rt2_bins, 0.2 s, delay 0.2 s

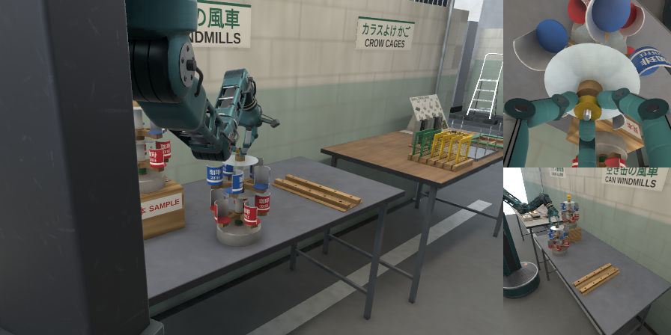R 676 156 314, 8 23 -97, -94 33 1, 23, tips 0 -19 152, 18 10 151, -17 10 152. Base. Camera -356 -364 643, 86 40 -32, 43 -90 2

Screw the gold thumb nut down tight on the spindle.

0 128 128 128 128 129 53 241 128 128 128 128 128 128 128 128 128 128 128 128
